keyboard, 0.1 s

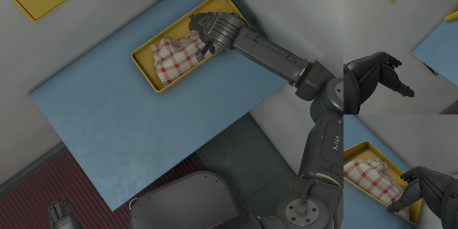R 75 1196 358, 11 98 -16, -57 20 80, 79, tips 12 -7 104, 18 85 106, 3 86 105, -11 86 103, -23 85 87. L -273 1205 -107, -26 89 38, 43 46 -78, 74, tips 13 5 105, 18 -80 107, 3 -83 105, -11 -83 102, -23 -82 89. Base. Camera 1296, -1 99 12, 100 1 0

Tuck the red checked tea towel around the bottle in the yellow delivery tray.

R> f5 s1 k1
